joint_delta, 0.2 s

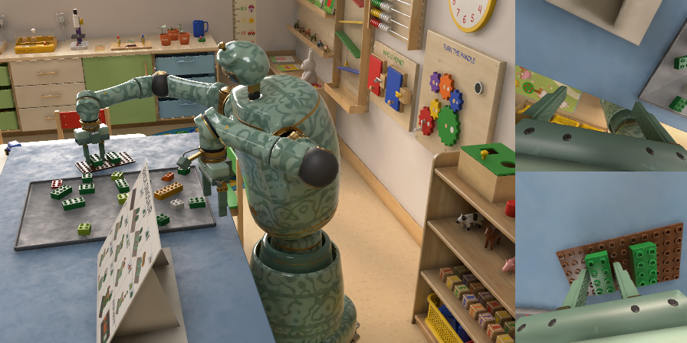R joints 116 58 -100 80 -118 105 68, 599 -415 24, 0 1 -100, -99 -17 0, 41. L joints 163 70 -118 131 158 -119 98, 393 299 163, 0 0 -100, 0 -100 0, 110. Torso joints 152. Base. Camera 819 1597 893, -35 -83 -43, -92 39 0

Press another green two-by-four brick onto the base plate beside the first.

R499499500499500499500505 L499500500500500500500500 B500500500
